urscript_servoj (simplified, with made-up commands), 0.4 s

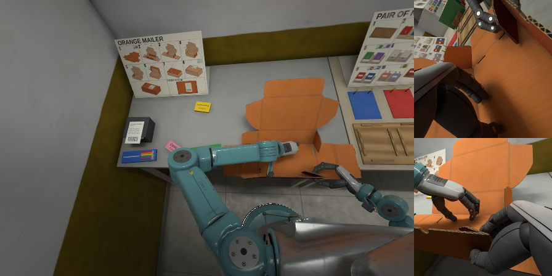R joints -26 13 -11 133 46 -44 18, 302 -55 858, 3 82 -58, 100 2 7, 15, tips 15 35 122, 21 62 123, 4 68 124. L joints 70 41 -95 117 38 -43 12, 416 55 837, 26 3 -97, -26 96 -4, 42, tips 12 -19 123, 20 -74 125, 4 -79 125. Torso joints 305. Base. Camera 149 251 1648, 37 16 -91, 5 -99 -15
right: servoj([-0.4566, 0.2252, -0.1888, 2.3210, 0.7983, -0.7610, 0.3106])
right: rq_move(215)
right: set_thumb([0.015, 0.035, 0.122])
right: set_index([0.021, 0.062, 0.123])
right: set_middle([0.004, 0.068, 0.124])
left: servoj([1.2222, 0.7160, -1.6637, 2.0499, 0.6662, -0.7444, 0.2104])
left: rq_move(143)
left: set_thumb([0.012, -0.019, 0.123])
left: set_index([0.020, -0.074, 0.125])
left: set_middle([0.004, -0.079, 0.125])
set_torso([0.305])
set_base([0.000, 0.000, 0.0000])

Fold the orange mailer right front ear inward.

right: servoj([-0.4684, 0.2345, -0.2149, 2.3042, 0.8118, -0.6955, 0.2507])
right: rq_move(255)
right: set_thumb([0.017, 0.048, 0.118])
right: set_index([0.020, 0.052, 0.121])
right: set_middle([0.004, 0.060, 0.123])
left: servoj([1.2068, 0.7132, -1.6762, 2.0233, 0.6630, -0.7259, 0.2009])
left: rq_move(126)
left: set_thumb([0.015, -0.016, 0.124])
left: set_index([0.021, -0.079, 0.125])
set_base([0.000, 0.000, -0.0003])
